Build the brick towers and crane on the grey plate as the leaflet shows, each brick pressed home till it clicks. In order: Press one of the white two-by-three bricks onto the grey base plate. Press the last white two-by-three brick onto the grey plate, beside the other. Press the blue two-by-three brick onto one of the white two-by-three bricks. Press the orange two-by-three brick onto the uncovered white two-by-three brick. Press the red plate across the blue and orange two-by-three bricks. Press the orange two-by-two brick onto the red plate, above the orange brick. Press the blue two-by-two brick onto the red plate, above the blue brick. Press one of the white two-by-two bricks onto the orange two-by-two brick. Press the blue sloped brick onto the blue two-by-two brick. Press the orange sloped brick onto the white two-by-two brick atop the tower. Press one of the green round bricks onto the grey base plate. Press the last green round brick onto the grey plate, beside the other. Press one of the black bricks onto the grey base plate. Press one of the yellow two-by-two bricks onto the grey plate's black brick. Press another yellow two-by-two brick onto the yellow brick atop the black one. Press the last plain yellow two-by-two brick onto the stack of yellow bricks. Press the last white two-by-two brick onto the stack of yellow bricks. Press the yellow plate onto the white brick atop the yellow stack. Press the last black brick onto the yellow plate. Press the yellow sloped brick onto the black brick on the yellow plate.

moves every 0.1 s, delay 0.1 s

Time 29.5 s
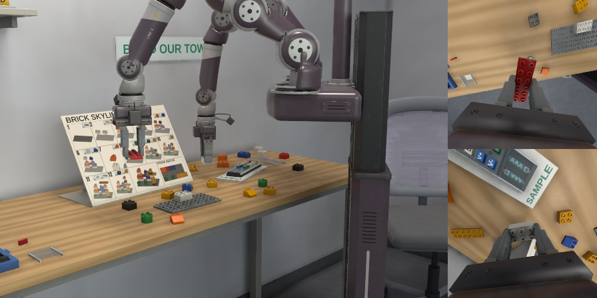C511 R486600727500600501525501403046e504476719 L440570601500600500593500536030e481456604

R490498446498519500500
R488497447499519500500
R486498448499519500500
R484498448499518500500
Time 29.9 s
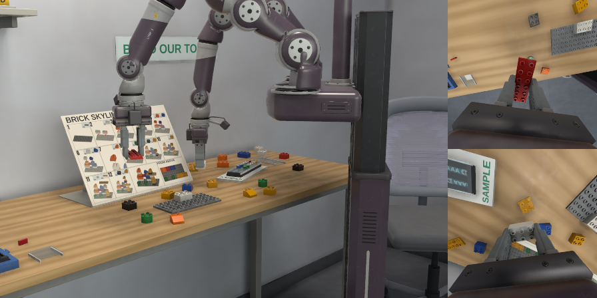C511 R480599701500600501493501400046e501475701 L440570601500600500593500536030e481456604

R483498448499518500500
R482497448499518500500
R481497449499518500500
R481498450499517501500
